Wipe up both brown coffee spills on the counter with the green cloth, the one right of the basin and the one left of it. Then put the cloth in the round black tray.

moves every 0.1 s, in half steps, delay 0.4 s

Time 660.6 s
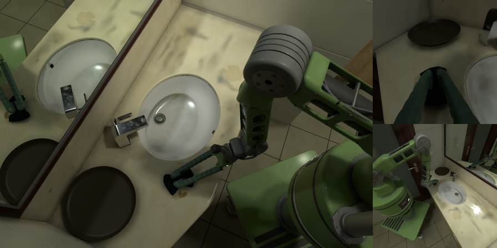C567 R491751298424559474468500595009e543606325

R516502446
R538502453
R553504472
R560504493
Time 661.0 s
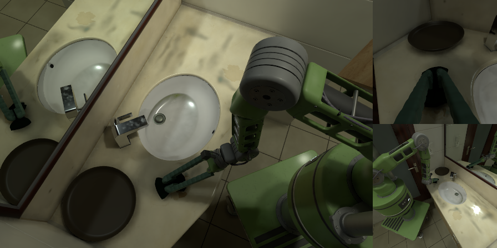C567 R485751290424560474468500595009e539605314

R558502519
R548502542
R527504559
R504504565
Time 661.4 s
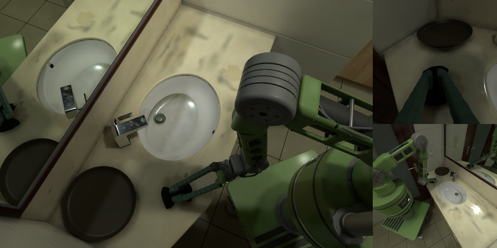C567 R495751284424559475468500595009e537608311

R480502562
R461502555
R444502536
R435502514
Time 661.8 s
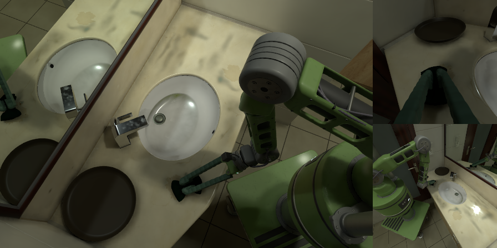C567 R501751294424559474468500595009e544608327

R437502488
R447502465
R464502448
R481502436
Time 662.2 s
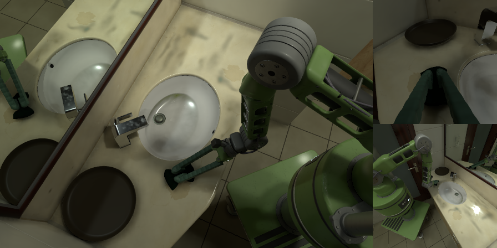C567 R490751302424559474468501595009e545606328

R504502434
R526502437
R544502448
R556502464
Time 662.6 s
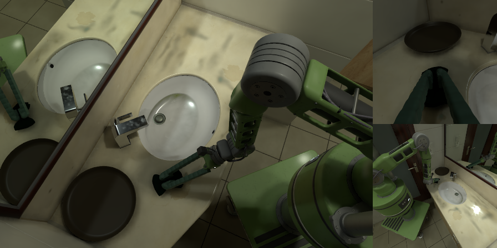C567 R482751292424560474468500595009e540605315

R553502484
R543502497
R524502500
hold
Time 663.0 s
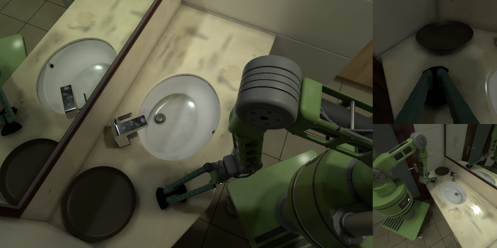C567 R490751281424559475468500595009e537607307

hold
R498484502
R492464501
R478442499
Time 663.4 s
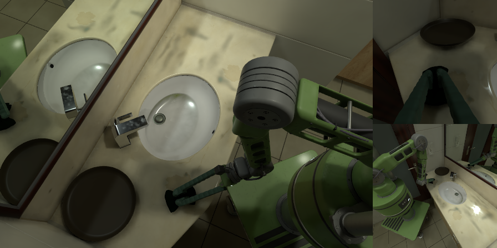C567 R495751281424559474468500595009e537608308

R462432498500498502500
R438436496
R420448496500498502500
R404470493499500504500
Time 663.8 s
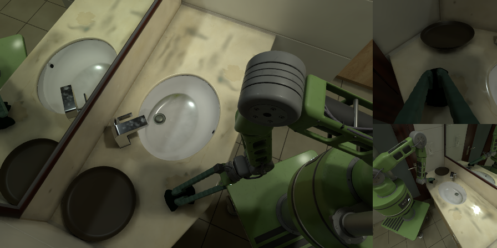C567 R493743281424560474468500595009e539599307

R396488494
R393498496499500504500
R393498496
R394498494497500504500
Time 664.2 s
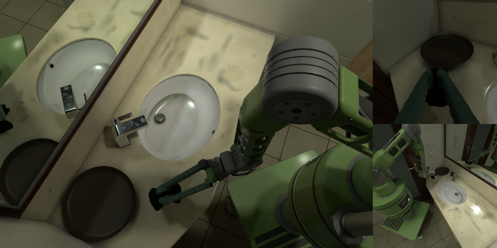C567 R476732280423558474467500595009e543588301

R394500494
R395504496499500504500
R398512494
R408528496499500504500
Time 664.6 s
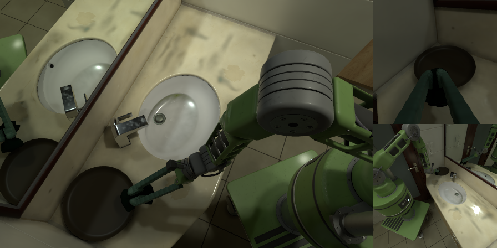C567 R452732279422556473467501595009e540592297

R422546496499500504500
R444558497
R464560498
R480550499
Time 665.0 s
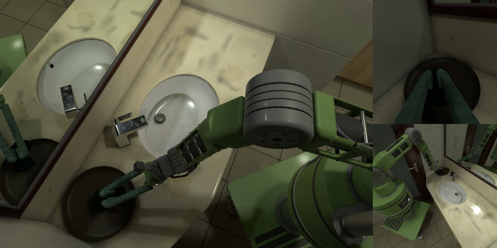C567 R429735278421555472467501594009e535602295

R490538498
R496520499
R500508500
R502504500500500500500
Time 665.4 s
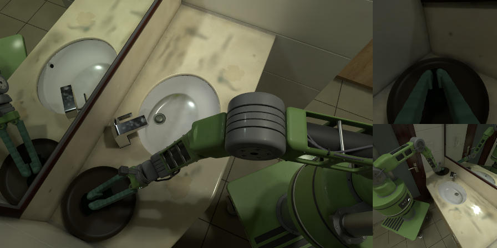C567 R419747277420554472467500594009e531618294

hold
hold
R500502500500500500535
hold
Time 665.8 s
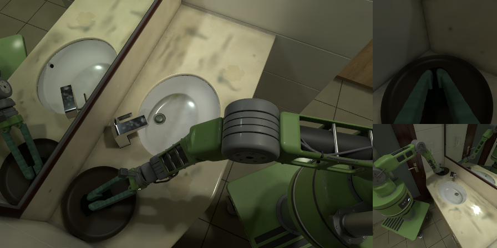C567 R419749277420553473468500595009e531620294

hold
hold
hold
hold
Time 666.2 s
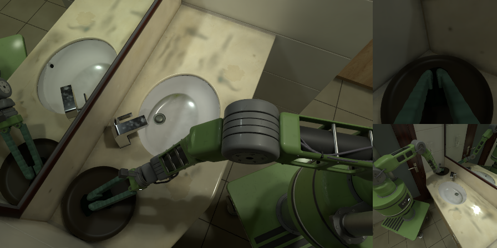C567 R419749277420553473468500595009e531620294

hold
hold
hold
hold
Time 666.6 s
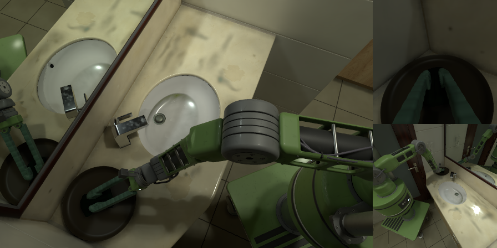C567 R419749277420553473468500595029e531620294

R502498500500500500515
R504482501
R510462504500500500540
R523442508
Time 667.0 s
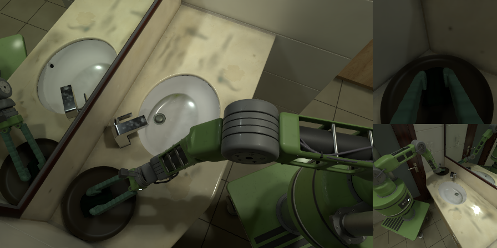C567 R419749277420553473468500595044e531621294

R538430514500498498540
R561434522500498498540
R581444527500500498540
R590454532501500496540
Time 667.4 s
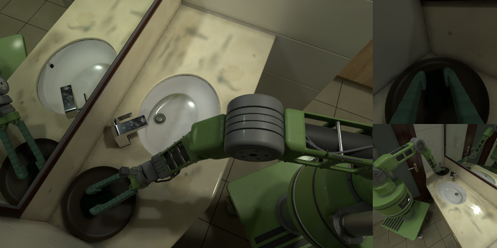C567 R422741278420553473468500595056e533612294

R594460533501498496540
R596460533501498496534
R594460533501498496536
R588464530
